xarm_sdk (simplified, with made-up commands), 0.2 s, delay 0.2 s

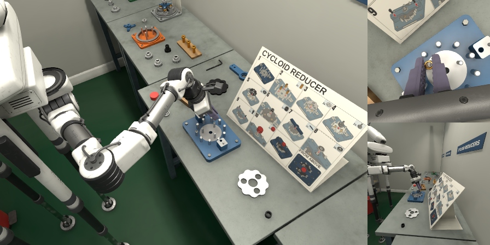R 727 -191 94, 46 -15 -87, -33 -94 -1, 12. Base. Camera 411 -754 846, 21 60 -77, 90 -42 -9
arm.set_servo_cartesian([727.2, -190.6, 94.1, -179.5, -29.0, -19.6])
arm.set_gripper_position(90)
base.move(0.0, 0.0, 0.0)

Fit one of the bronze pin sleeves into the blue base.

arm.set_servo_cartesian([726.3, -189.8, 86.9, -180.1, -28.8, -19.4])
arm.set_gripper_position(0)
base.move(-0.1, -0.2, 0.0)
